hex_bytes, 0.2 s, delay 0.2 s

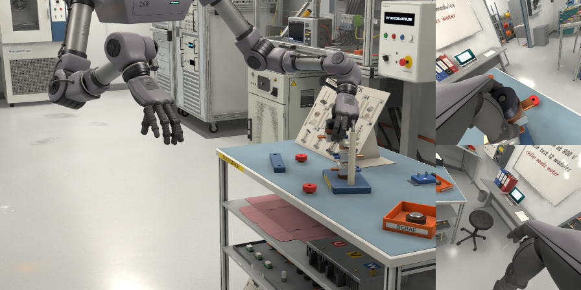R -139 344 1437, 0 100 0, 71 0 -71, 96, tips 15 -12 123, 26 105 124, 5 106 125, -16 106 122, -40 102 103. L 369 487 1991, -25 97 1, -2 -1 100, 46, tips 14 -19 124, 23 -80 125, 5 -80 125, -12 -43 56, -28 -40 51. Base. Camera 657, 0 25 97, 100 1 0

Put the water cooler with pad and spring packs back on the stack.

80080080080080080000080080080080080080080080080080080080080080080077C8027E7800800800ABF800800800800800800800800800800800800800800800800800800
